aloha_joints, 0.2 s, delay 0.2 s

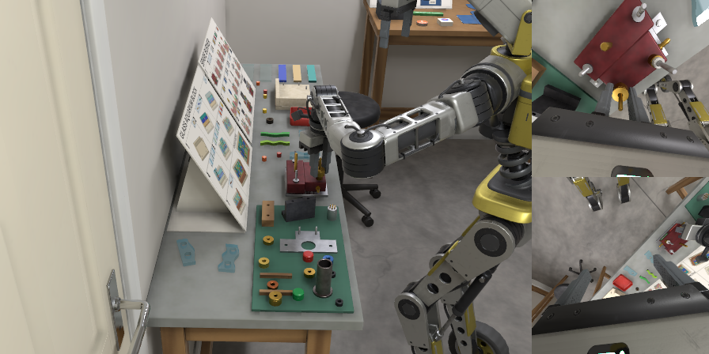R joints 132 7 -91 84 -49 98 -101, 339 36 363, 0 0 -100, 0 100 0, 110. L joints 63 71 -68 117 81 -90 -153, 374 310 65, 0 0 -100, -30 -95 0, 26. Torso joints 417. Camera -366 1484 889, 53 -67 -52, -78 -62 1
[1.091, 1.243, -1.184, 2.049, 1.405, -1.576, -2.675, 0.24, 2.306, 0.127, -1.596, 1.469, -0.849, 1.703, -1.758, 1.00, 0.417]

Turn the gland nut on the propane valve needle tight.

[1.093, 1.243, -1.186, 2.049, 1.406, -1.575, -2.869, 0.00, 2.306, 0.127, -1.596, 1.469, -0.849, 1.703, -1.758, 1.00, 0.417]
